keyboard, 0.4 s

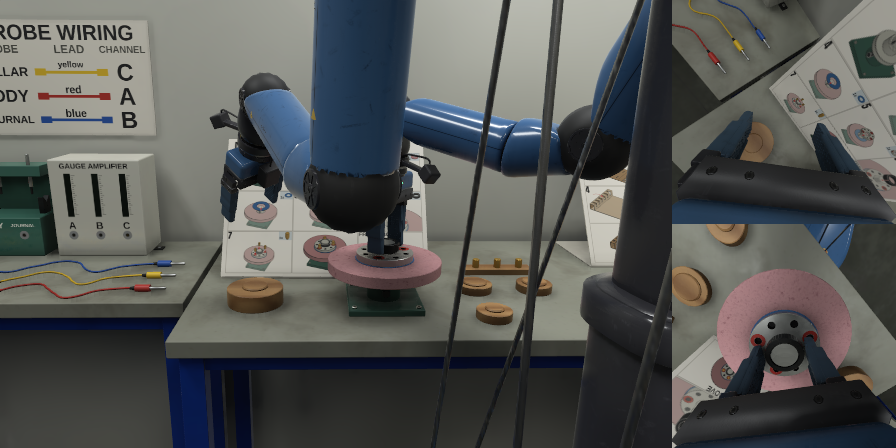R 89 266 896, 0 100 0, -59 -1 -81, 56. L -153 206 938, -21 84 50, 72 -22 66, 84. Base. Camera 379, 0 25 97, 100 -1 0

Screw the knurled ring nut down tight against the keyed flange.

R> q46
